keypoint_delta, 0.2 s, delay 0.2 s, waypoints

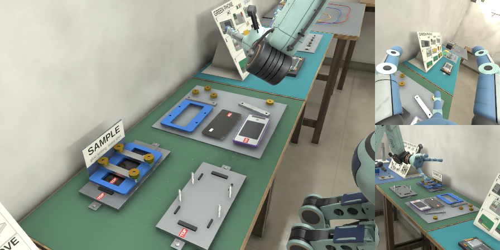R 190 272 857, 10 7 99, 98 17 -11, 142, tips 0 -82 147, 71 41 147, -71 41 147. Base. Camera 554, -1 56 83, 100 2 0

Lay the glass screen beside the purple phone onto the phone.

R501500501 B503545520
